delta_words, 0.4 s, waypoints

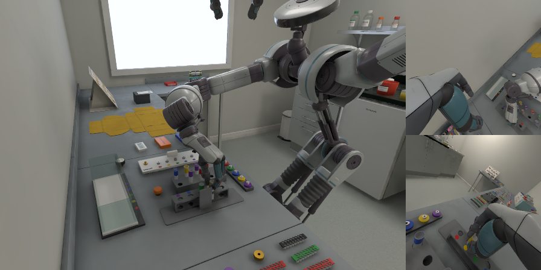R 31 469 682, 6 100 -5, 70 -8 -71, 8, tips 21 42 153, 34 70 155, 8 70 155. L 73 -39 613, 0 100 0, 99 0 16, 36, tips 21 -19 153, 22 -97 154, 8 -54 93. Base. Camera 544, 0 40 92, 100 -1 0

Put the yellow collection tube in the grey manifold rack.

R right 0 tipaway 1 open 16t500493500i500510499m500509500 L right 1 up 1 away 1 tipaway 0 open 1t500500500i500500500m500500500 B500500500
